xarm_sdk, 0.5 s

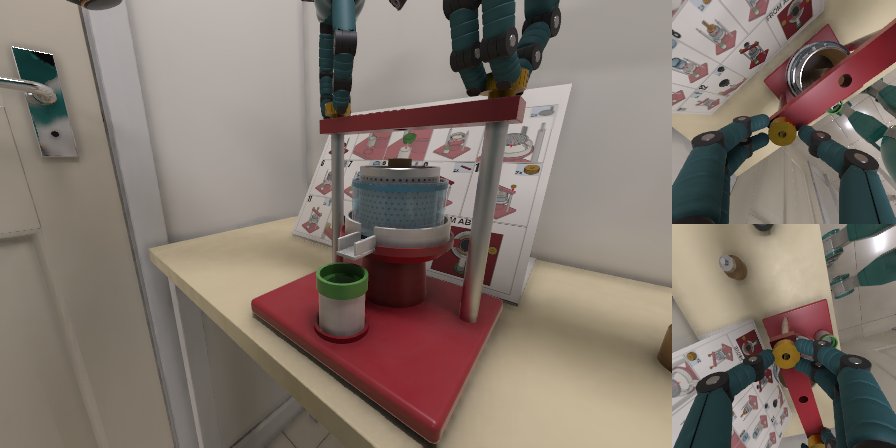R 426 71 235, 0 -1 -100, -92 38 -1, 19, tips 0 -18 144, 12 19 146, -12 17 146. L 445 238 233, -1 1 -100, -76 -65 0, 31, tips 0 25 145, 12 -24 146, -12 -24 147. Base. Head 34 15. Camera 170 53 174, 80 55 -26, 56 -83 0
right.set_servo_cartesian([425.8, 71.0, 234.9, -179.6, -0.3, -112.4])
right.set_gripper_position(130)
right.move_thumb(0.0, -18.0, 144.5)
right.move_index(11.5, 19.3, 145.9)
right.move_middle(-11.5, 17.5, 145.9)
left.set_servo_cartesian([444.9, 237.8, 233.5, 179.8, 0.8, -49.8])
left.set_gripper_position(211)
left.move_thumb(0.0, 24.5, 145.1)
left.move_index(11.5, -23.8, 146.4)
left.move_middle(-11.5, -24.0, 146.6)
base.move(0.0, 0.0, 0.0)
head.move(34.4, 15.0)

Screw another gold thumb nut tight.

right.set_servo_cartesian([423.2, 69.0, 235.8, -179.8, 0.0, -180.1])
right.set_gripper_position(30)
right.move_thumb(0.0, 5.4, 132.7)
right.move_index(11.5, -0.2, 138.5)
right.move_middle(-11.5, -1.4, 138.8)
left.set_servo_cartesian([447.3, 237.5, 234.0, 180.7, 0.2, 17.8])
left.set_gripper_position(219)
left.move_thumb(0.0, 25.4, 145.1)
left.move_index(11.5, -23.7, 146.4)
left.move_middle(-11.5, -23.7, 146.5)
head.move(34.2, 15.0)
